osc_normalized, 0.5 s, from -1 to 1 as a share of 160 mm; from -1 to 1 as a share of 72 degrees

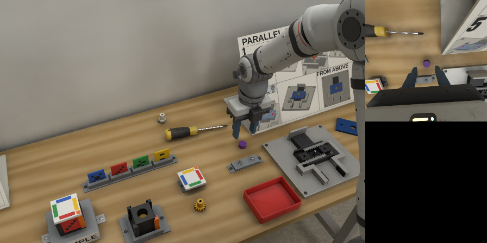R 535 79 865, 0 1 -100, 19 -98 -1, 46. Camera -118 400 1584, 70 -15 -69, -21 -98 0

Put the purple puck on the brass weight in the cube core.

[0.004, -0.014, -0.121, -0.001, 0.006, 0.001, 0.17]
